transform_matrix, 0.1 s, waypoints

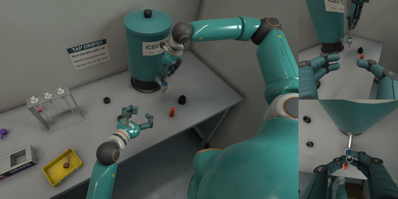R 505 -287 215, 21 -4 -98, -16 -99 0, 7, tips 0 -12 146, 12 12 146, -12 11 146. L 459 -78 171, 26 -93 -27, -96 -27 0, 36, tips 0 27 130, 12 -26 130, -12 -26 131. Base. Camera 174 204 756, 41 -47 -78, -74 -67 1
right matrix: 0.965 -0.158 0.211 0.505 -0.154 -0.987 -0.035 -0.287 0.214 0.002 -0.977 0.215; gripper: 0.007; thumb: 0.000 -0.012 0.146; index: 0.012 0.012 0.146; middle: -0.012 0.011 0.146
left matrix: 0.067 -0.964 0.258 0.459 -0.257 -0.267 -0.929 -0.078 0.964 -0.004 -0.266 0.171; gripper: 0.036; thumb: 0.000 0.027 0.130; index: 0.012 -0.026 0.130; middle: -0.012 -0.026 0.131
base: 0.000 0.000 0.000

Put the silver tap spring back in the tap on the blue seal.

right matrix: 0.961 -0.170 0.217 0.509 -0.166 -0.985 -0.039 -0.286 0.221 0.002 -0.975 0.199; gripper: 0.000; thumb: 0.000 -0.004 0.143; index: 0.012 0.007 0.144; middle: -0.012 0.003 0.143
left matrix: 0.068 -0.964 0.258 0.458 -0.257 -0.267 -0.929 -0.078 0.964 -0.003 -0.266 0.171
